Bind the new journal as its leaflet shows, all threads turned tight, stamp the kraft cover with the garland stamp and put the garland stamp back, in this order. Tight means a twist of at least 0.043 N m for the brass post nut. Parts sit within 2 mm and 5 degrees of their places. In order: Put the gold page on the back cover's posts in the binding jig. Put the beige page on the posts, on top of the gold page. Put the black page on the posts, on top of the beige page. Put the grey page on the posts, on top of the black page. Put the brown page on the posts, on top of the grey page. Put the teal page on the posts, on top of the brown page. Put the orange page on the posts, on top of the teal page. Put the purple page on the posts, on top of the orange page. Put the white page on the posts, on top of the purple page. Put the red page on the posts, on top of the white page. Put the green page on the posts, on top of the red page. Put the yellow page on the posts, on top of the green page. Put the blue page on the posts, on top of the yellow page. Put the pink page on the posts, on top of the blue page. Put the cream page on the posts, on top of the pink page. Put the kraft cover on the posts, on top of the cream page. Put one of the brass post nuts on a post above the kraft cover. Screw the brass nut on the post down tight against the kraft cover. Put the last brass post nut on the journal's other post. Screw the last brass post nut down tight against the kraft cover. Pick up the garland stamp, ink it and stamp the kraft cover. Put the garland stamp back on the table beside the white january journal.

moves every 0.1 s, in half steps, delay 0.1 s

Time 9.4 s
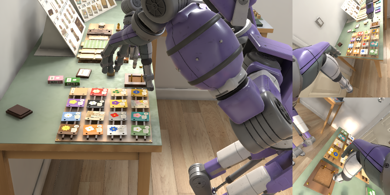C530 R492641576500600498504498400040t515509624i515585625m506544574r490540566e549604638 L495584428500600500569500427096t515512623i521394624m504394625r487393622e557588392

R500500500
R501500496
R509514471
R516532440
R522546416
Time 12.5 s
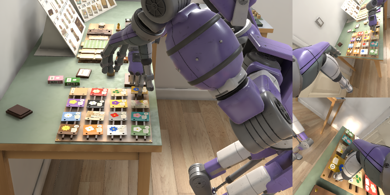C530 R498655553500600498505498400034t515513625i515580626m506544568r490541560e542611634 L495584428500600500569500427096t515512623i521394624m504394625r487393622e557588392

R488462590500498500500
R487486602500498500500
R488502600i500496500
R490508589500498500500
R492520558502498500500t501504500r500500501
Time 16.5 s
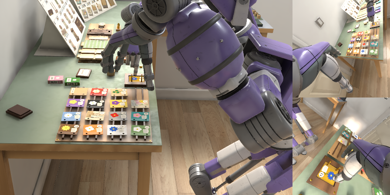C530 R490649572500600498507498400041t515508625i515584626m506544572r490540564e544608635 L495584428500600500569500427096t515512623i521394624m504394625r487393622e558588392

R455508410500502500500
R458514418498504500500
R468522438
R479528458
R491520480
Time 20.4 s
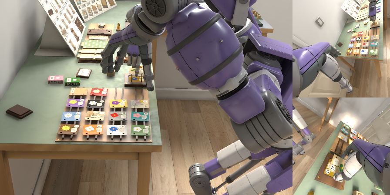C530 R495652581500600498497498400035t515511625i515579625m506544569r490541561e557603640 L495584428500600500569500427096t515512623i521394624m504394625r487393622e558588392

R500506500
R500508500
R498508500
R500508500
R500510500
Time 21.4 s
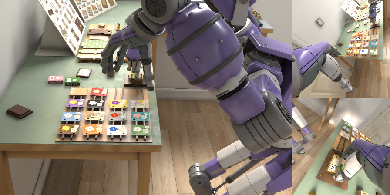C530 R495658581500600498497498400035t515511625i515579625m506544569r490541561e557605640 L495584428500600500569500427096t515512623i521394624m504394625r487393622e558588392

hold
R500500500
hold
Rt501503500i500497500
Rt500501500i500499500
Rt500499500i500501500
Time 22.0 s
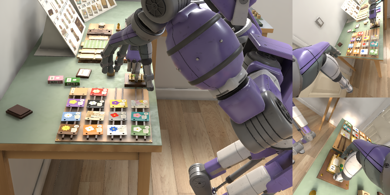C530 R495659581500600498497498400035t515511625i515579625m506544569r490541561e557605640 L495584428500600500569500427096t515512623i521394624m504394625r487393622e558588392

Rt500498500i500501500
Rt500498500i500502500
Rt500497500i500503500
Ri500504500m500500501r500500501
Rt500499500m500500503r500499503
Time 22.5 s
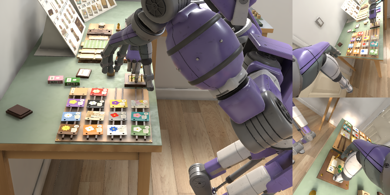C530 R495659581500600498497498400040t515508625i515583625m506544569r490541562e557605640 L495584428500600500569500427096t515512623i521394624m504394625r487393622e558588392

R500494500t500501500i500502500m500500504r500499503
R497464497m500500504r500499503
R493436487
R473444457500498500500
R453470427500496500500m500500501e420532471
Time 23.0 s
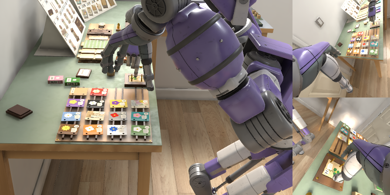C530 R493649577499600498497498400041t515509625i515585625m506544574r490540565e553605639 L495584428500600500569500427096t515512623i521394624m504394625r487393622e558588392

R439492408500496498500e400536457
R438500404500496500500
R438502402500496500500
R438502402
R438502404499496502500
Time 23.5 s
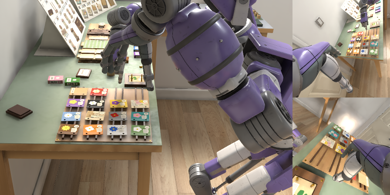C530 R477649553501600498501498400040t515509625i515585625m506544574r490540566e528614625 L495584428500600500569500427096t515512623i521394624m504394625r487393622e558588392

R438504404499496502500
R438506404500496502500e428506421
R444510411e437502421
R455520429500498502500e455506435
R469530452498498500500e474512455
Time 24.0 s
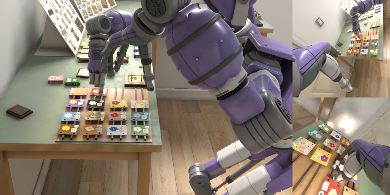C530 R462651531501600499504499400040t515509625i515585625m506544574r490540566e510616605 L495585428500600500569500427096t515512623i521394624m504394625r487393622e558588392

R484524479
hold
hold
R500500500
R500502500
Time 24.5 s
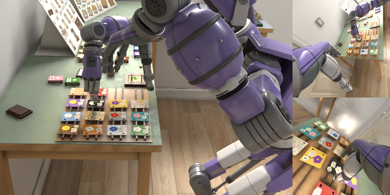C530 R460654528500600498504498400040t515509625i515585625m506544574r490540566e509617602 L495584428500600500569500427096t515512623i521394624m504394625r487393622e558588392

R501516498
R504530499
R504536499
R502528500t500502500i500497500
R500518500t500504500i500495500
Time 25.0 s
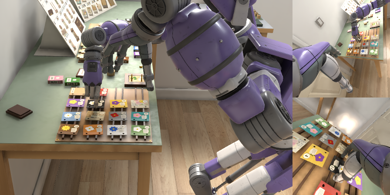C530 R461660528500600498504498400040t515509625i515584625m506544574r490540566e510620602 L495584428500600500569500427096t515512623i521394624m504394625r487393622e558588392

R500510500
Rt500500499i500499500
Rt500504500i500495500m500500498r500500499
Rm500500497r500500497
Rt500505500i500494500m500500497
Rt500506500m500500497r500500497
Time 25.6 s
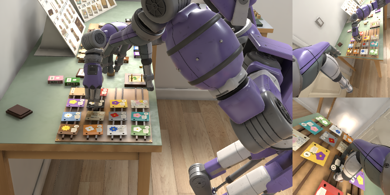C530 R461661528500600498504498400035t515512625i515580626m506544572r490540564e510621602 L495584428500600500569500427096t515512623i521394624m504394625r487393622e558588392

Rm500500497r500501498
R500496500t501504500i501496500m500500497r500501498
R500476500i501497500m500500499
R503452505t500502500m500500501r500500501
R517438527i500498500
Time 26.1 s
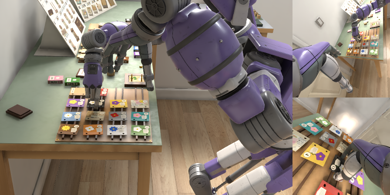C530 R461658528500600498504498400035t515512625i515580626m506544568r490541561e510619603 L495584428500600500569500427096t515512623i521394624m504394625r487393622e558588392

R534442553m500500502r500500502
R546462577t500504499i500497499
R556484589i500496499e561486579
R561498594t500505500m500500499r500500499e572486581
R561502592t500504500e576486573
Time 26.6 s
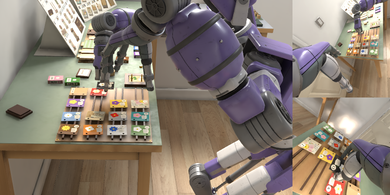C530 R472648544500600498504498400035t515512624i515580625m506544571r490541563e522615620 L495584428500600500569500427096t515512623i521394624m504394625r487393622e558588392

R559502592e581484568
R559502594
R562502596
R561502592t500503500
R554504583
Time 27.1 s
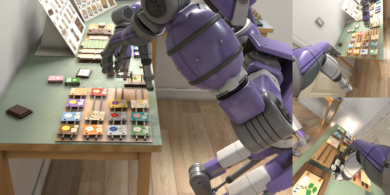C530 R487648568500600498504498400034t515512624i515580625m506544570r490541562e545609636 L495584428500600500569500427096t515512623i521394624m504394625r487393622e558588392

R545508573
R529518548
R515526525t500505500
R504520507
R500508502i500496500m500500499r500500499
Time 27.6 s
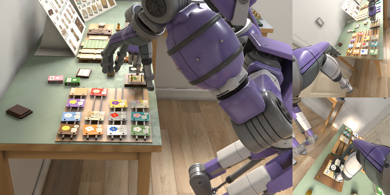C530 R496652581500600497504497400034t515512624i515580625m506544570r490541562e556604640 L495584428500600500569500427096t515512623i521394624m504394625r487393622e558588392

hold
hold
R500502500
R500506500t500503500i501496500
R500508500r500500501
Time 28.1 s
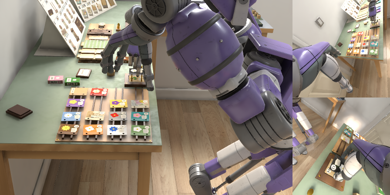C530 R496653581500600498504498400034t515512625i515580625m506544569r490541561e556605640 L495584428500600500569500427096t515512623i521394624m504394625r487393622e558588392

R500508500m500500501
R500508500t500504500
R500510500i500496500
R500516500t500505500
R500520500m500500499r500500499
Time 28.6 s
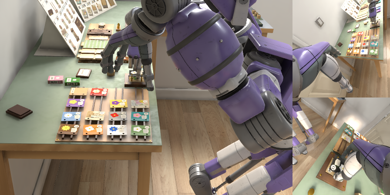C530 R496656581500600498504498400034t515512625i515580626m506544570r490541562e556605640 L495584428500600500569500427096t515512623i521394624m504394625r487393622e558588392

R500518500
R500514500t500504500
R500508500
Rt500503500r500500501
Rm500500501
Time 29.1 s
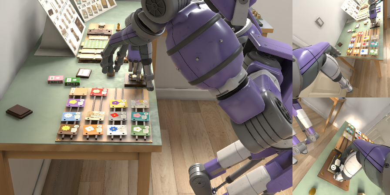C530 R496659581500600498504498400034t515512625i515580626m506544569r490541562e556606640 L495584428500600500569500427096t515512623i521394624m504394625r487393622e558588392

hold
Ri500497500
Rt500501500i500499500m500500499
Rt500499500i500501500m500500499
Rt500498500i500501500
Rt500498500i500502500
Rt500497500i500503500
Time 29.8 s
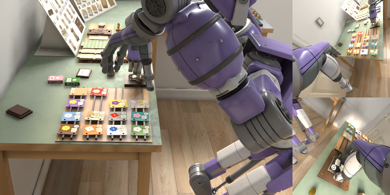C530 R496659581500600498504498400037t515511625i515581626m506544569r490541562e556606640 L495584428500600500569500427096t515512623i521394624m504394625r487393622e558588392

Rt500497500
hold
R500494500
R499464496
R497436486t500501500i500501500m500500502r500500501
R492444452m500500504r500499503
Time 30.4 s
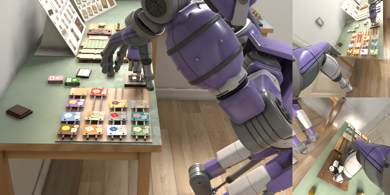C530 R495654581500600498504498400041t515508625i515584626m506544569r490541562e555605639 L495584428500600500569500427096t515512623i521394624m504394625r487393622e558588392

R485470415m500500504r500499503e444516481
R479490392m500500503r500500503e424528470
R476498390m500500502
R479502392r500500501
R481502391
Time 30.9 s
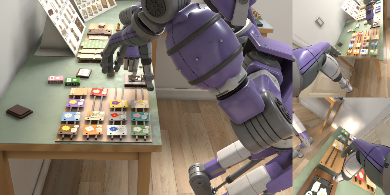C530 R491649558501600498504498400040t515509625i515585626m506543574r490541566e537612631 L495584428500600500569500427096t515512623i521394624m504394625r487393622e558588392

R480502388
R478502388e421520433
R478502388e424514429
R478502390e429510423
R479506394
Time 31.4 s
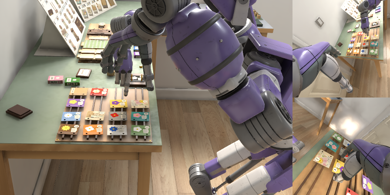C530 R485649530501600498504498400040t515509625i515585626m506543574r490540566e517617613 L495585428500600500569500427096t515512623i521394624m504394625r487393622e558588392

R481508400
R486520421
R489528449
R494524477
hold
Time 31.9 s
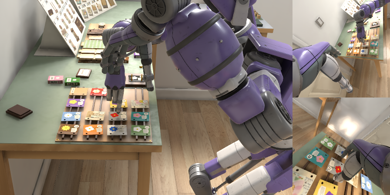C530 R481653510501600498504498400040t515509625i515585626m506543574r490540566e508621599 L495584428500600500569500427096t515512623i521394624m504394625r487393622e558588392

R500502500
hold
R500502500
R500516500
R500530500
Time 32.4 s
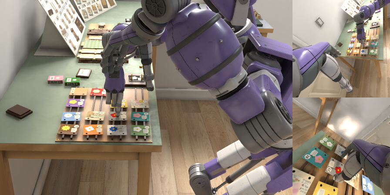C530 R481655509500600498504498400040t515509625i515585626m506543574r490540566e508621599 L495584428500600500569500427096t515512623i521394624m504394625r487393622e558588392

R500534500
R500528500i500498500
R500520500t500503500i500496500
hold
R500502500i500497500
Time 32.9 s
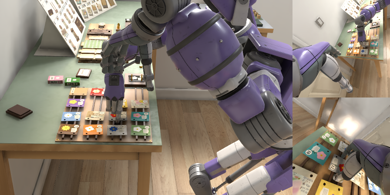C530 R481661509500600498504498400037t515511625i515581626m506543574r490540566e510624599 L495584428500600500569500427096t515512623i521394624m504394625r487393622e558588392

Rt500499500i500499500
Rt501503499i501495499m500500499r500500499
Rm500500497r500500497
Rt500505500i500495500
Rt500506500i500495500m500500497r500500497
R502496500m500500497r500500497
